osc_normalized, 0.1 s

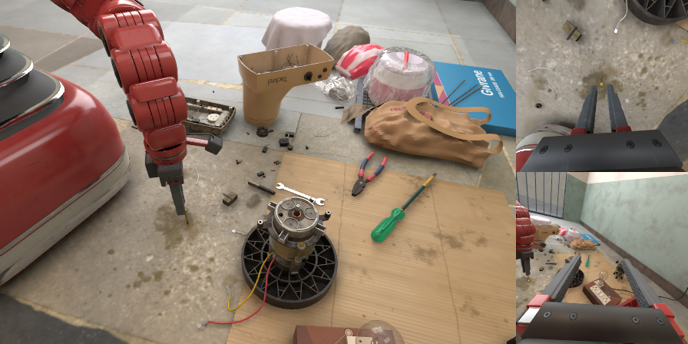R 677 -183 389, 32 94 -7, 93 -30 21, 80. L 437 149 75, 0 0 -100, 68 -73 0, 18. Camera 772 -127 572, -35 62 -70, 86 51 2

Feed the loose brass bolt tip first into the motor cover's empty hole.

[0.000, 0.000, 0.000, 0.000, 0.000, 0.000, -1.00, 0.000, 0.001, -0.021, 0.000, 0.001, -0.004, 0.55]
